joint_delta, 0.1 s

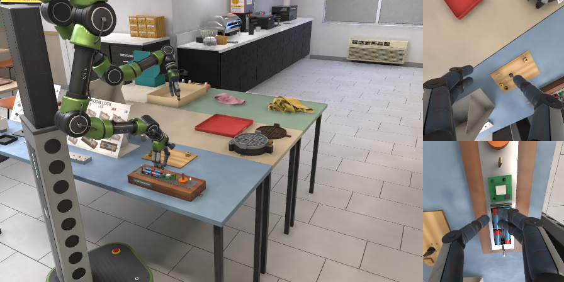R joints -8 -28 105 15 -40 155, 333 -169 96, 1 -1 -100, -91 -41 0, 12, tips 0 -16 145, 12 13 146, -12 14 146. L joints 2 27 79 42 -110 84, 629 165 303, 9 -2 -100, -27 -96 0, 70, tips 0 44 146, 12 -43 147, -12 -43 147. Torso joints 817. Base. Camera -400 -1577 902, 54 74 -40, 80 -59 -2

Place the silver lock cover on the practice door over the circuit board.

R639548507598395328502t500499500i500501500m500501500 L582379722533490487502t500501500i500499500m500499500 B500500500
